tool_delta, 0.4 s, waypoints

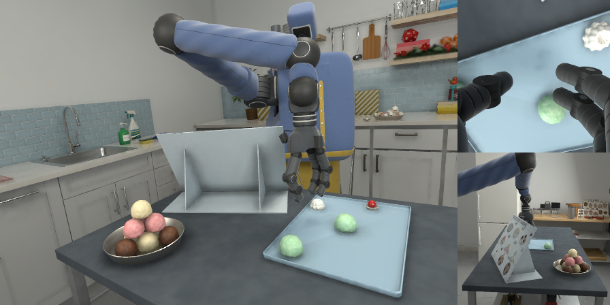R 190 272 703, 0 100 -3, 84 2 55, 46, tips 0 -35 176, 15 34 178, -15 33 178. Camera 371, -2 20 98, 100 9 0

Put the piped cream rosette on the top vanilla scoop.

R547592536497503495499t500500500i500500500
